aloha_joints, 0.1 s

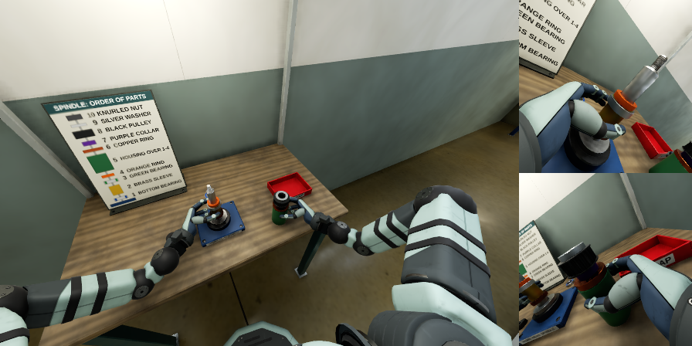R joints 100 56 9 112 -66 5 -21, 475 -198 68, 27 95 -15, 96 -28 1, 51, tips 14 6 105, 19 71 105, 5 70 105, -8 36 47. L joints 79 45 51 112 -52 22 -27, 518 41 100, 27 -96 -3, -96 -27 0, 50, tips 13 -8 105, 20 -71 106, 5 -71 105, -9 -34 56. Torso joints 715. Base. Camera 135 -22 603, 70 -19 -69, -26 -97 0
[1.374, 0.778, 0.881, 1.959, -0.903, 0.386, -0.464, 0.62, 0.013, -0.008, 0.105, 0.020, -0.071, 0.106, 0.005, -0.071, 0.105, -0.009, -0.034, 0.056, 1.749, 0.975, 0.164, 1.960, -1.161, 0.096, -0.363, 0.64, 0.014, 0.006, 0.105, 0.019, 0.071, 0.105, 0.005, 0.070, 0.105, -0.008, 0.036, 0.047, 0.715, 0.000, 0.000, 0.000]

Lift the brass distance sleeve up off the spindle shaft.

[1.374, 0.779, 0.881, 1.960, -0.903, 0.386, -0.464, 0.63, 0.013, -0.008, 0.104, 0.020, -0.070, 0.106, 0.005, -0.069, 0.105, -0.009, -0.034, 0.056, 1.742, 0.975, 0.165, 1.957, -1.163, 0.096, -0.365, 0.46, 0.017, 0.036, 0.099, 0.018, 0.056, 0.103, 0.005, 0.056, 0.102, -0.008, 0.036, 0.047, 0.715, 0.000, 0.000, 0.000]
